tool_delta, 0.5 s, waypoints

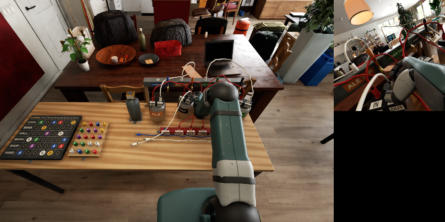R 167 716 772, -55 38 74, 80 0 60, 12, tips 17 28 106, 18 66 107, 7 44 74. Base. Camera 949, 0 76 65, 100 0 0

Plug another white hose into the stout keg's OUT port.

R463413364500478493503t500498500i500502500m499500501
